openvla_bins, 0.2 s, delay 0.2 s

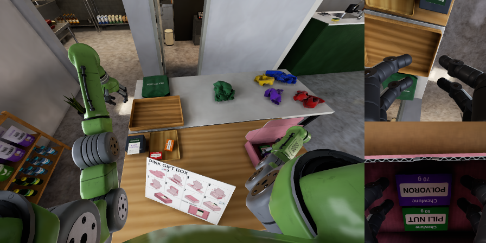R 608 232 825, 2 65 76, -99 10 -7, 97, tips 18 -57 147, 18 56 147, -18 56 147, -18 -57 147. L -332 -116 636, -3 38 92, -95 26 -14, 36, tips 18 26 146, 18 -26 146, -18 -26 147, -18 26 146. Base. Camera 1644, 0 -59 -81

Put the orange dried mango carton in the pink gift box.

108 111 106 129 129 134 197 128 128 128 128 128 128 128 128 128 128 128 128 128 128 128 128 128 128 72 128 128 128 128 128 128 128 128 128 128 128 128 128 128 128
